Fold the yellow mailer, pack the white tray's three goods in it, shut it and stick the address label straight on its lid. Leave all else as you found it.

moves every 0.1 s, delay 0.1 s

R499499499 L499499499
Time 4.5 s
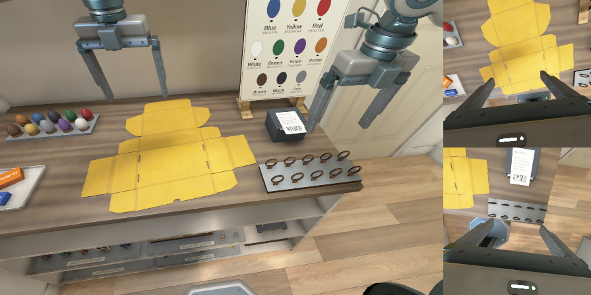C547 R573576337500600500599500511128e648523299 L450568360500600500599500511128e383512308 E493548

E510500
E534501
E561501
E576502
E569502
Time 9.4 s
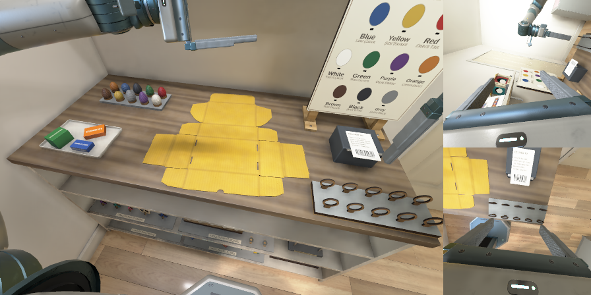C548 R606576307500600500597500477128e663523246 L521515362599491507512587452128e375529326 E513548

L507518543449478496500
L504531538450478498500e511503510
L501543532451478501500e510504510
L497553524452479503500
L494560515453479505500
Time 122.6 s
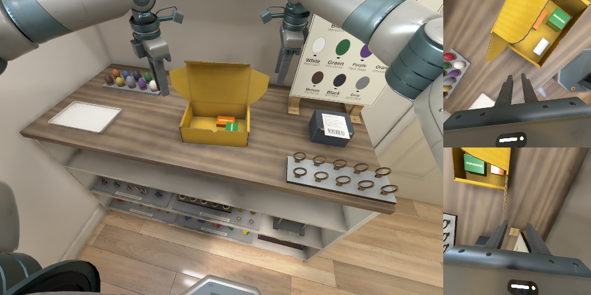C548 R556585412502599517510483598053e588530321 L455586392498599511552510415040e388531335 E513548

L476512537503525502513
L481510540503525502500
L487505542503525502500
L497498543504526502500
L506492543504526503500
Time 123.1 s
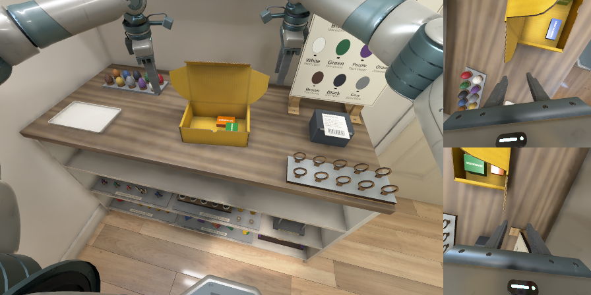C548 R556585412502599517510483598053e588530321 L447590409500599514518514403053e390534337 E513548

L513488541504525503500e534494519
L516486538503523502500
L513488526503516501500
hold
hold
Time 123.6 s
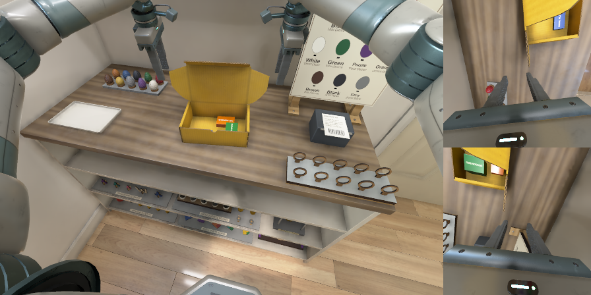C548 R556586411502599517510483598053e587530321 L451586422502599517490517402053e400532342 E513548

hold
hold
L501499499
hold
R500499498501501500500 L502499498
R493498496503501500500 L507498495502500501500
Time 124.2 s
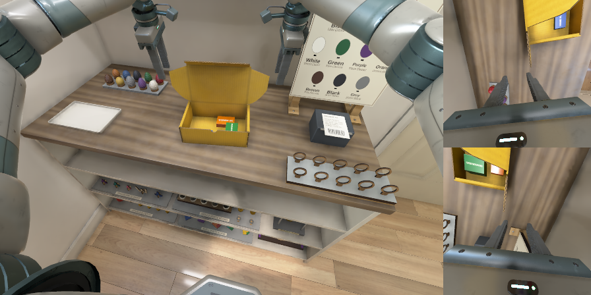C548 R556586411502599517510483598053e588530321 L452586423503598518490518402053e400532342 E513548

R486497495506501500500e507495498 L513497492505500500500
R480497495e501497499 L518497492
R479497496e491498502 L519497494503500500500
R485499498501500500500 L514498496
R492500499 L509499498
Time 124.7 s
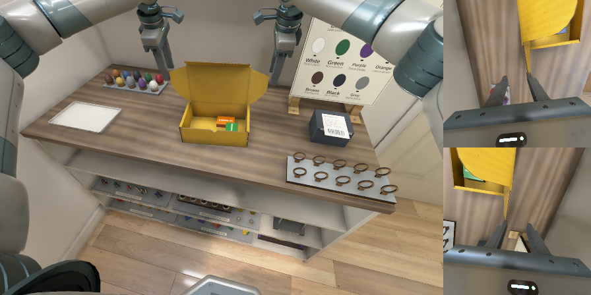C548 R549585411502597522511478597053e588528321 L457585421502597522489522403053e400532342 E513548

R497500495 L504499494
R496500489 L503500489
R495501485 L504500485
R493501482 L505500482
R491501481 L507501480
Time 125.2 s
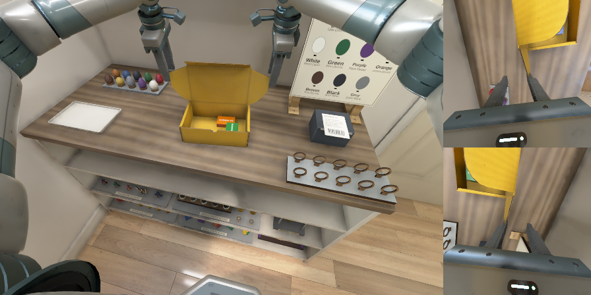C548 R549585407503597523510477597053e592528320 L457585417502597523489523403053e398532341 E513548

R488502479 L510501478
R483502479 L513501476
R481502480 L516501477
R486502486 L512502483
R492501491
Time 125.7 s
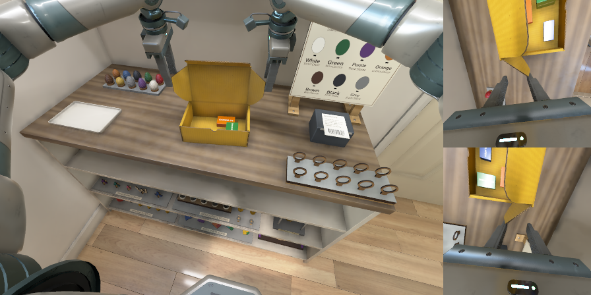C548 R543585400503597522510477597053e595527319 L461585409502597522489523403053e395532340 E513548

hold
hold
hold
R492500495 L508499493e504498502
R484500491 L515500488e506497503
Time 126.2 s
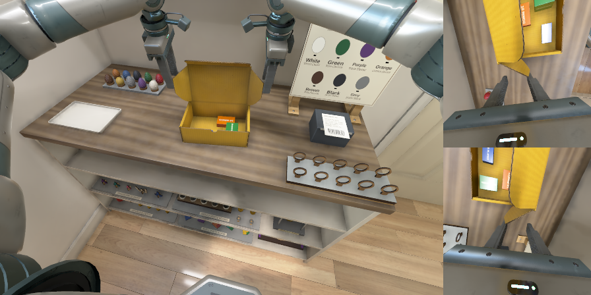C548 R542586399503597522511478597053e595527319 L462586408502597522489522403053e395532340 E513548

R477500489 L521500485
R476500490 L522500486
R476500494e483498504 L523500489
R478500497 L523499492
R484500498 L517499494
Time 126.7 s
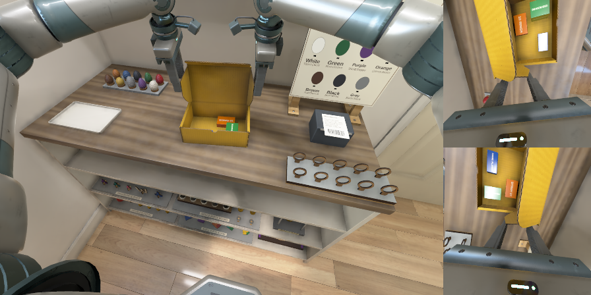C548 R533586396503597522510478597053e590526320 L471586403502597522489522403053e399531341 E513548

R491500496 L509500494
R494505481 L504504481
R493510465 L502509465
R492517452 L500516452e482505491
R491523448 L500522448
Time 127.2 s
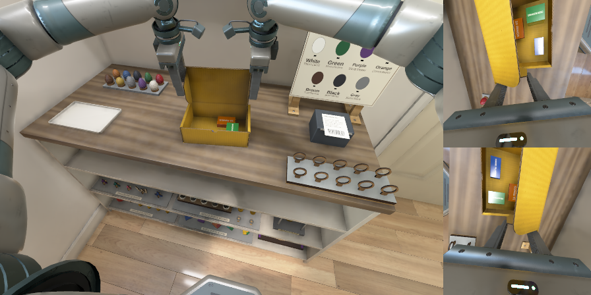C548 R531588389503597524512476596053e595526319 L471588395502597524491524403053e395532340 E513548

R491530450 L500529450
R491535454e513514498 L501534454
R492541459e508516500 L501540459
R492542465e505517501 L502541464
R493532475e502517502 L503531475
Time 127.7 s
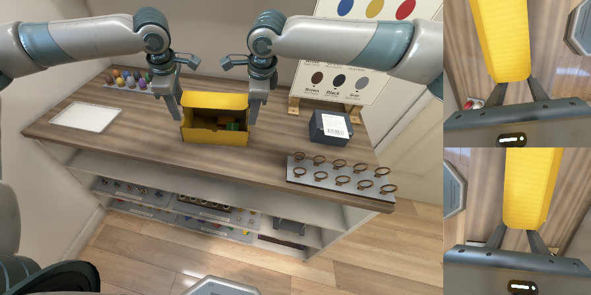C548 R529601371502597524513476596053e603531317 L469601378503597524492524403053e387538336 E513548

L504517485
hold
R496501496
hold
hold
R499505498 L501499498
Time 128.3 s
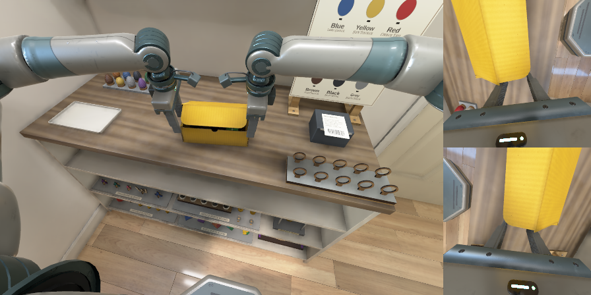C548 R528606368502597523513477597053e604534317 L469606374502597523492523403053e386540335 E513548

R502510497 L497497500
R503514497 L490486504498502501500
R502515498 L484471511497501501503
R502513499 L485454515495501501500
R501511499 L490443517494501501500
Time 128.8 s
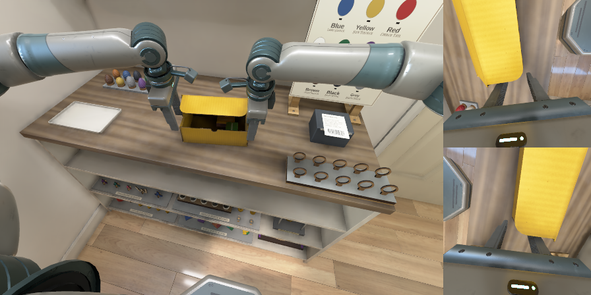C548 R529610367502597522511478597053e604536317 L465601376502598520490520403056e384537334 E513548

L498437518494500501500e517471507
R502509499 L503436519494500501503e523467509
L511439519494500501500e531468513
L521445517494500501500
L538460513494500501500
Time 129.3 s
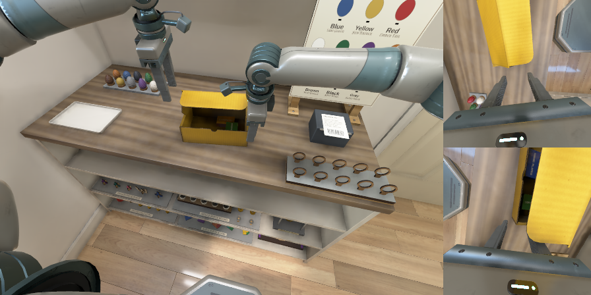C548 R529610368502597524511476596053e605537318 L466576384501599511490511401059e393525338 E513548

L553476509494500501503
L563489505494500501500
L565497503494500501500e564492522
L555505501
L541510501497500501500
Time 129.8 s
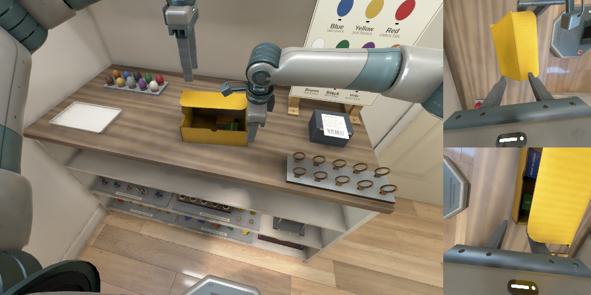C548 R528610368502597525511475596053e605537317 L487568387500600502489502401062e417520347 E513548

L523510500
hold
hold
hold
hold
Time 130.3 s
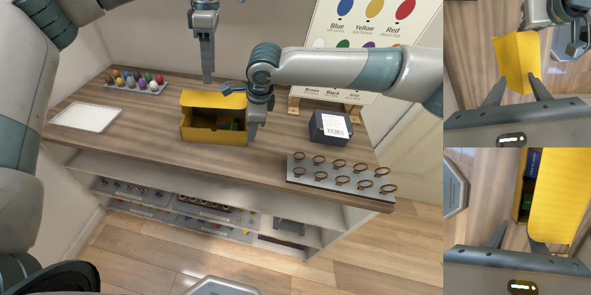C548 R529610368502597525511475596053e605537317 L495571387499600500489500401062e422520348 E513548

hold
hold
L500500501
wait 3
L499511495500500500505
L498522490500500499510
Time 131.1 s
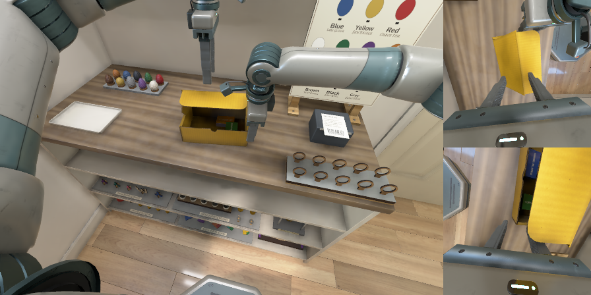C548 R528610368502597525511475596053e605537317 L495571387499600500489500401063e422521348 E513548

L496532486
L496535485500500499494
L496540484e488519501
L498543485500500500507
L499540492
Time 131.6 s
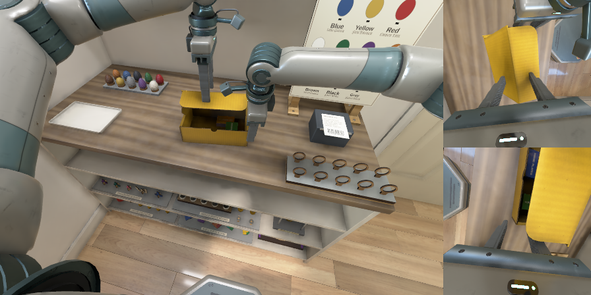C548 R529610368502597524511475596053e605537317 L494586382500600500489500401073e416528349 E513548

L500535500500500500503
L501527506
L501522509
L501517509
L501514509500500500503
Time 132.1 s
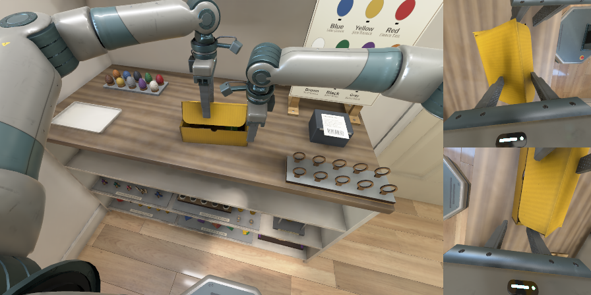C548 R529610368502597525511475596054e605537318 L494598383500600500489500401076e416535350 E513548

L501513508
L501512507500500500509
L501513504
L501512502501500500503
L500513499
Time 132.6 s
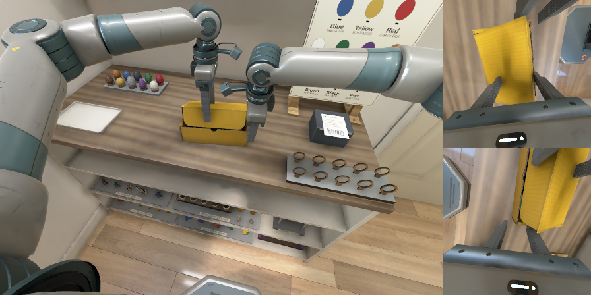C548 R529610368502597525511475596054e605537318 L494602385500600500489500401093e417537350 E513548

L500513496
L499512490
L498511484499499500487e496502499
L498510477
L498510473498500500489
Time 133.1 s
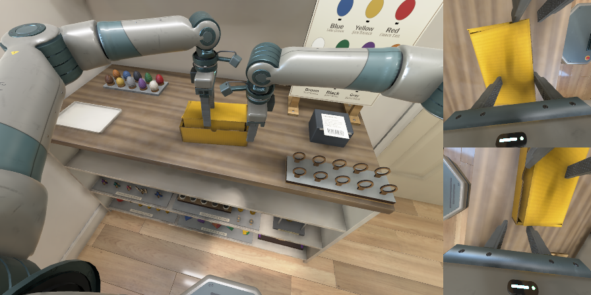C548 R528610368502597525511475596053e605537317 L494605382500600502490502401080e414538349 E513548

L498512475
L498511481
L499511488
L500510494
hold
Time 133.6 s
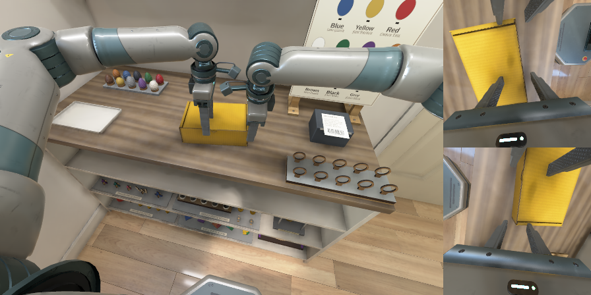C548 R528610368502597525511475596054e605537317 L493609375501600502490502401075e412540349 E513548

hold
hold
R502491498 L499492498
R505476497498500500497 L497479501497500501483
R518469495502499502500e521482488 L488472511
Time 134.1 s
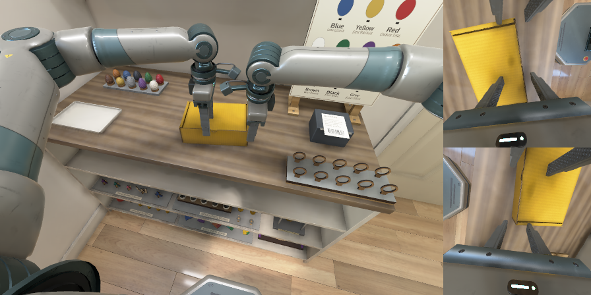C548 R529608367502597523510477597053e605536316 L493608374500600501490501401070e411539348 E513548

R532469490508498504495 L479471521499499500466
R548481486514497507500 L469479531
R558490485518496509500 L463487539500499500478e487497495
R563496484520496510500 L460493544e490497496
R565497484520496510495 L460495545500499501486
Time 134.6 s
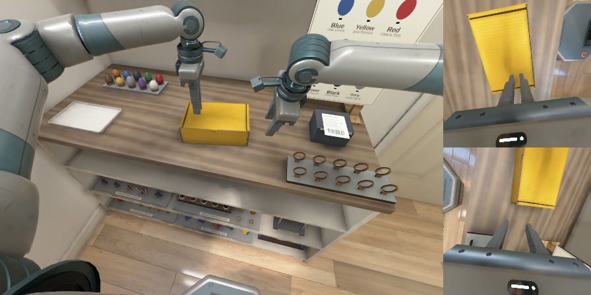C548 R547601363492591541509460591048e630535301 L481600388500600500490500400014e406536346 E513548

R564497483520495510500 L462495540
R564497483520495510497 L468495534501499500500
R565497483521495510500 L479496522
R565497483521495510497 L489498511
R565497483521495510500e544524398
